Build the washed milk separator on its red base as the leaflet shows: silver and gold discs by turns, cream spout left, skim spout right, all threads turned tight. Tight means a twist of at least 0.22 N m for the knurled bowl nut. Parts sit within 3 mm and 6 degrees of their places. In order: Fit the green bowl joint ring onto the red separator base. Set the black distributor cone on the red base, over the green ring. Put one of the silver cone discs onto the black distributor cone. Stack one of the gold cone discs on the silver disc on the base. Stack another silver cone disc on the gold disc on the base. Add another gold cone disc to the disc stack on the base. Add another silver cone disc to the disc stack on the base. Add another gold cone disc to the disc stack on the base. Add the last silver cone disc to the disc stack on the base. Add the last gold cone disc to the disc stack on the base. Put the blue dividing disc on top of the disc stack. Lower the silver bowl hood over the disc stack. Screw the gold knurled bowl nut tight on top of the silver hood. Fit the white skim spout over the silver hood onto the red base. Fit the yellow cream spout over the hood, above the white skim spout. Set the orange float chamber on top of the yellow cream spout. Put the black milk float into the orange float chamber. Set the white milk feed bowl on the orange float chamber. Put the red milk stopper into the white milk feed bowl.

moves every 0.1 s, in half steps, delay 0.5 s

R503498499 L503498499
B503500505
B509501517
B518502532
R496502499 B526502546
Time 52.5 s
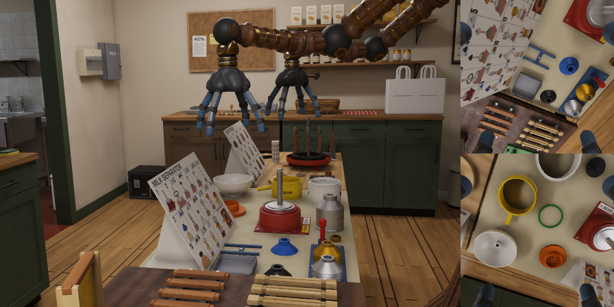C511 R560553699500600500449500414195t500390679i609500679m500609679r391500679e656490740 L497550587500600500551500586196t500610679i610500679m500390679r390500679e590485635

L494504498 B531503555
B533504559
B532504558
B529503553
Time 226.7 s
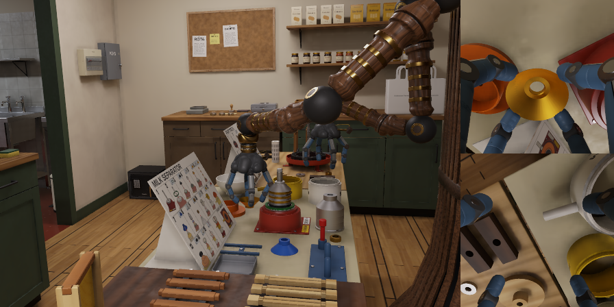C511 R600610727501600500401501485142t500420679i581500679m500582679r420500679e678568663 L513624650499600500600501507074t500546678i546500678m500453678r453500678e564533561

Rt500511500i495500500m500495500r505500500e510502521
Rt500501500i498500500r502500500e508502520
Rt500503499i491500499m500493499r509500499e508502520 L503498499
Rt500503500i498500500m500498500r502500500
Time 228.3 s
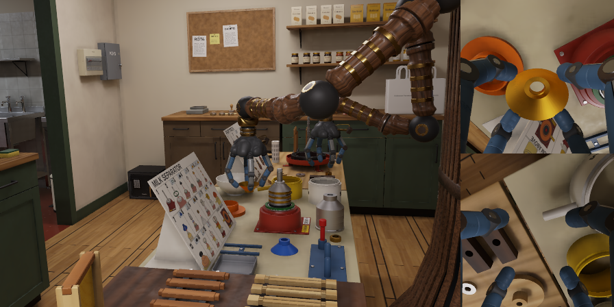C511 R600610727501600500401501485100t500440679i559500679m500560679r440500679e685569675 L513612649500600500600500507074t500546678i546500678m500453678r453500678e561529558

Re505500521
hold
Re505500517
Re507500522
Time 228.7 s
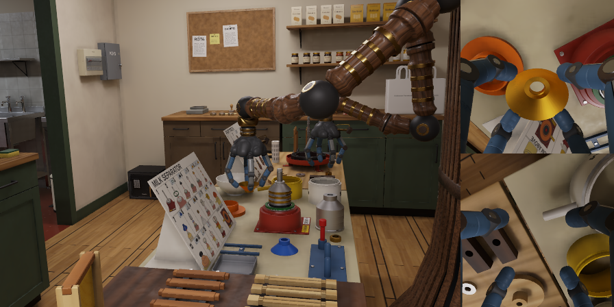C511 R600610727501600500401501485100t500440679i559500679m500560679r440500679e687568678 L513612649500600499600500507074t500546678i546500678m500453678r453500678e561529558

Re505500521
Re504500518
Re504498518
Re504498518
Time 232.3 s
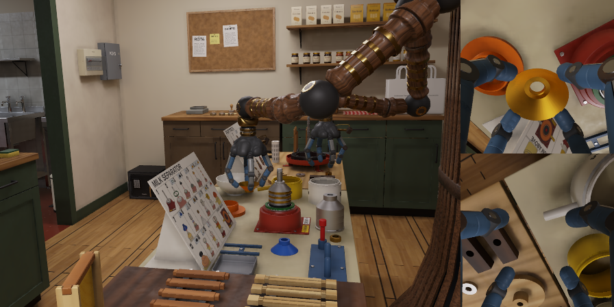C511 R600609727501600498401501485100t500440679i560500679m500560679r440500679e703549740 L513610650500600500600500507074t500546678i546500678m500453678r453501678e560529557

R499422497467490509500e507454551 L499426496532506493500
R497424490467492509500e505460544 L499428496532506495500
R496426482469492510500e500480523 L505428493532506495500
R492428474468492512500e495500502 L512428491534506495500
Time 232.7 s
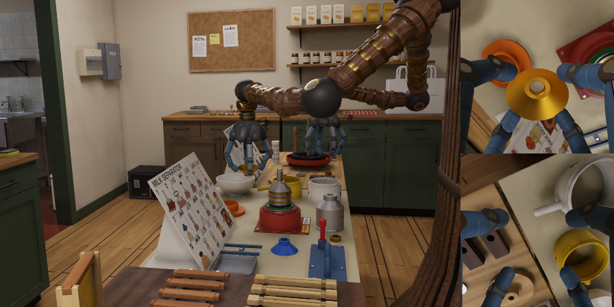C511 R600597727497598482402494481100t500440679i560500679m500560679r440500679e705546744 L513594650502599514600498504074t500546678i546500678m500453678r453501678e561528549

R490432464468492512500 L521430490534504495500
R489440455468494512500 L529434489532504495500
R487448448468494512500 L540442489534506495500
R484454443468494512500 L550450486534506495500i493501498m501507498r507500498
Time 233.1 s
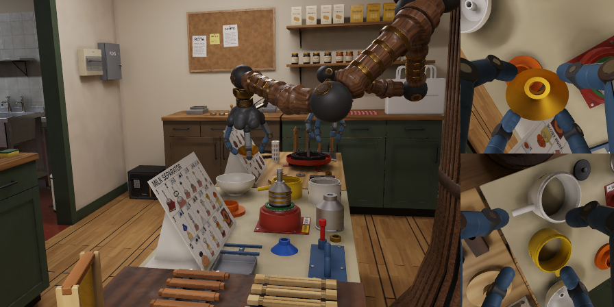C511 R600578725492590458405481477100t500440679i560500679m500560679r440500679e707535757 L513576650507592539600493498074t500546678i546500678m500453678r453501678e566530537

R480462437470494512500 L557458484534504495500e569548480
R480468433469494514500 L563466485534504495500
R480474431469494514500 L568474482534504495500
R481476429470494512500 L572480484533504497500
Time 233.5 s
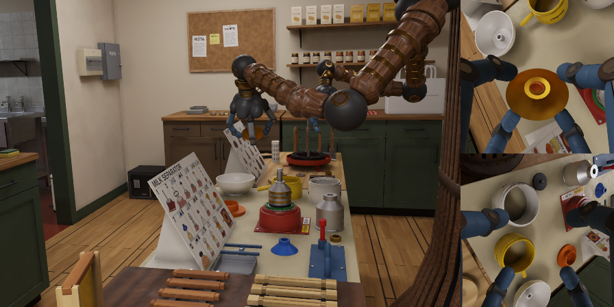C511 R597564715488577438408468478100t500440679i560500679m500560679r440500679e706538754 L519561649511579560599492492074t500546678i546500678m500453678r453501678e576537531

R480478431472496513500 L571486485531506496500
R479480435472496513500 L569488485529506496500e603552533
R482484444476496513500 L560490488527504497500e592542540
R488488457481498510500 L546492491520504497500
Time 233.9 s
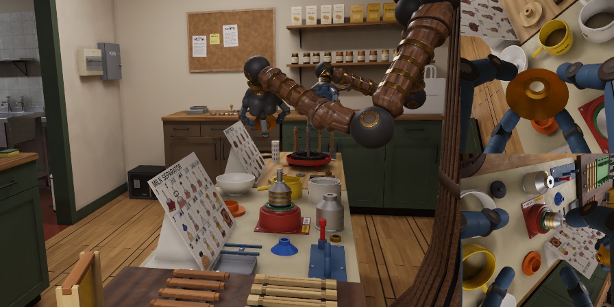C511 R592556701484560422413455483100t500440679i560500679m500560679r440500679e702546746 L532553646514562577599492488074t500546678i546500678m500453678r453500678e595549528

R491490465485500507500 L536496494514504497500
R492490469487500506500 L536498494513502498500
R492490469487498506500 L534494493513502498500e556522567
R494490470487498506500 L532490495513504500500e528504493
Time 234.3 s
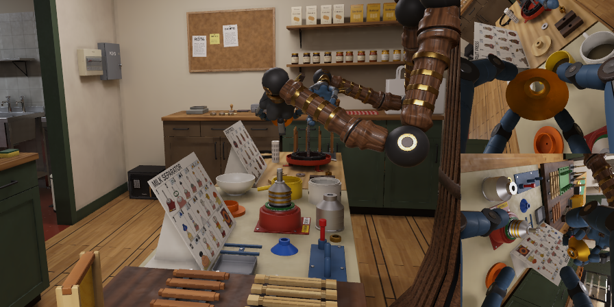C511 R588552688483543412417445489100t500440679i560500679m500560679r440500679e699552738 L545549644516545588599494485074t500546678i546501678m500453678r453500678e613559533

R494490470489500507500 L534496495511504498500e509486416
R493490468489500507500 L535500487511502498500e516482414
R491490465489498507500 L535498487513502498500t500494498m499507498e523486442
R493490468487500506500 L535496491515502499500e525486448
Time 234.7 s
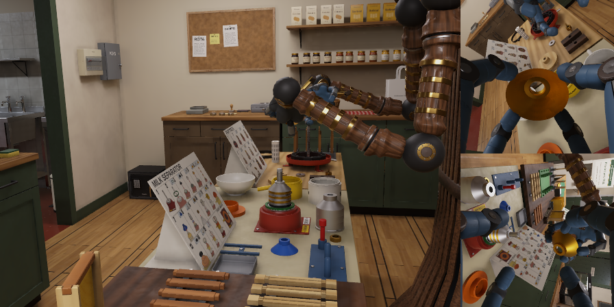C511 R585549680481531407421439496100t500440679i560500679m500560679r440500679e697556730 L553547642517532593599496483074t500546678i546501678m500453678r453500678e632567549

R490490462485500507500 L543492494520502499500e525478426
R487486453481500510500 L552490491524502498500e520462399
R487484448479500511500 L553490488524502498500e515452395
R487486453481500510500 L550492486522500499500e509452410
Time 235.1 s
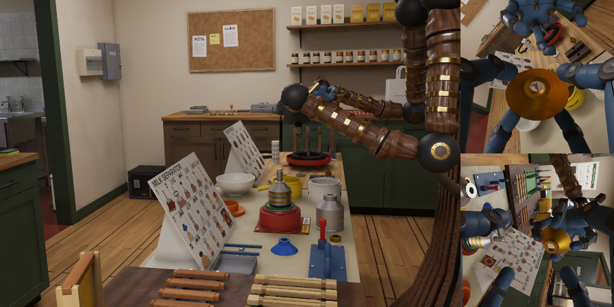C511 R583547673481521404424435501100t500440679i560500679m500560679r440500679e696559725 L560546641519523596598497482074t500546678i546500678m500453678r453500678e637564534

R491490467486500508500 L538494490517500500500e505466438
R497496484 Le501484475
hold
hold
